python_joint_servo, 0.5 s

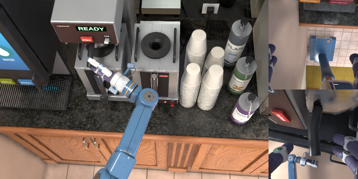R joints 150 37 64 71 -76 65, 678 -317 521, 51 84 16, 27 2 -96, 70, tips 0 -44 145, 12 43 146, -12 43 146. L joints 155 0 43 0 -111 90, 551 226 488, 0 0 -100, 0 -100 0, 126, tips 0 75 145, 12 -74 147, -12 -74 147. Torso joints 827. Camera 142 -586 1513, 40 10 -91, 8 -99 -8
right.servo_j([2.612, 0.638, 1.120, 1.241, -1.329, 1.130])
right.gripper.move(0.070)
right.move_thumb(0.000, -0.044, 0.145)
right.move_index(0.012, 0.043, 0.146)
right.move_middle(-0.012, 0.043, 0.146)
left.servo_j([2.702, 0.000, 0.756, 0.000, -1.930, 1.571])
left.gripper.move(0.126)
left.move_thumb(0.000, 0.075, 0.145)
left.move_index(0.012, -0.074, 0.147)
left.move_middle(-0.012, -0.074, 0.147)
torso.move(0.827)

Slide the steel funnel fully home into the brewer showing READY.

right.servo_j([2.674, 0.765, 1.072, 1.013, -1.594, 1.221])
left.servo_j([2.699, 0.002, 0.752, -0.001, -1.930, 1.570])
